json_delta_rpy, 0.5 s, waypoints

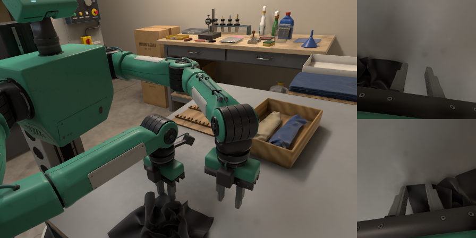R 540 -101 16, 0 -1 -100, 97 -24 0, 34. L 721 -96 74, 0 0 -100, 100 -9 0, 33. Base. Camera 827 -490 514, -45 76 -48, 88 48 -6

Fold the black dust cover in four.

{"right": {"position": {"x": -0.8, "y": -0.1, "z": -7.6}}}
